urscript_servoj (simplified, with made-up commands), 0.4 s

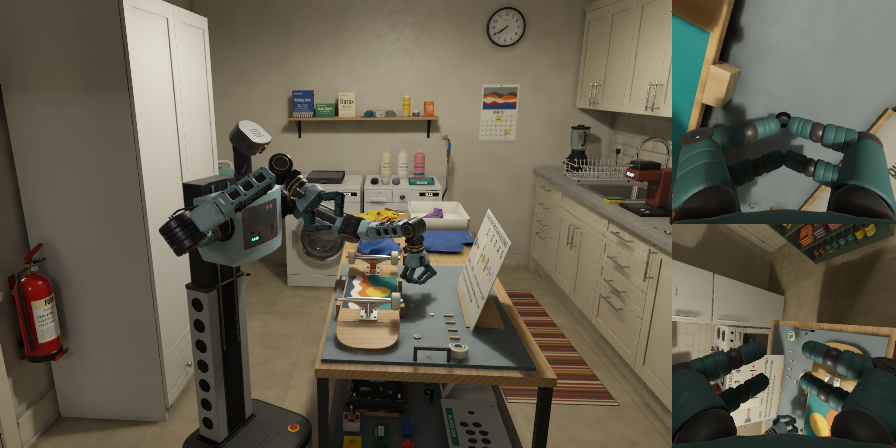R joints 111 59 -74 115 -109 86 33, 541 -228 391, 79 0 -61, -57 -36 -74, 30, tips 19 -23 109, 19 23 109, -19 23 109, -19 -23 109. L joints 57 28 -40 69 41 -103 -112, 600 286 46, 9 12 -99, 66 74 15, 5, tips 19 10 109, 19 -11 109, -19 -6 107, -19 7 107. Torso joints 693. Base. Camera 1139 -1334 738, -46 85 -26, 88 48 -1
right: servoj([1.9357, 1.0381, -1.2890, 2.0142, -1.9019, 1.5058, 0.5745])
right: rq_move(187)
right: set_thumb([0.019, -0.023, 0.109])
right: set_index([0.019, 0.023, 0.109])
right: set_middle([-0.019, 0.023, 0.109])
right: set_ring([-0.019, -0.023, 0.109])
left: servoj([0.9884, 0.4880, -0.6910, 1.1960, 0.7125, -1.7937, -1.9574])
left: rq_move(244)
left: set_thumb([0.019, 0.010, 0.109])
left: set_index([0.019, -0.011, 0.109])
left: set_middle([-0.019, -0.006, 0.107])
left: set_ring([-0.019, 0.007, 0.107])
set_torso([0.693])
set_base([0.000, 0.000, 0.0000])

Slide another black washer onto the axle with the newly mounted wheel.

right: rq_move(186)
right: set_thumb([0.019, -0.023, 0.108])
right: set_middle([-0.019, 0.023, 0.110])
left: servoj([0.9520, 0.5968, -0.8008, 1.5246, 0.5643, -1.8146, -1.9547])
left: rq_move(255)
left: set_thumb([0.019, 0.007, 0.108])
left: set_index([0.019, -0.007, 0.107])
left: set_middle([-0.019, -0.005, 0.107])
left: set_ring([-0.019, 0.005, 0.107])
set_base([0.000, 0.000, -0.0001])
